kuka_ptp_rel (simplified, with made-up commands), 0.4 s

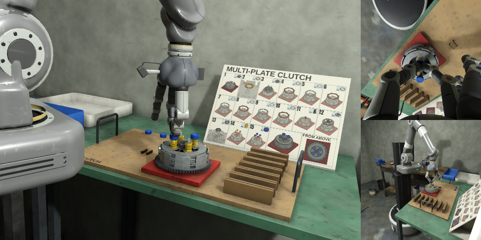R joints -13 13 -6 127 -10 47 -71, 467 52 133, 0 0 -100, 44 90 0, 0, tips 0 -13 176, 30 105 171, 0 9 178, -30 105 171. Torso joints 781. Camera -69 -545 360, 66 71 -25, 74 -66 7

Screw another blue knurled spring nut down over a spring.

PTP_REL {A1 -8.68, A2 0.77, A3 -9.61, A4 -0.51, A5 3.06, A6 0.48, A7 41.34}
SET_index({index_x 0.0, index_y -5.8, index_z 3.2})
SET_ring({ring_x 0.0, ring_y -5.8, ring_z 3.2})
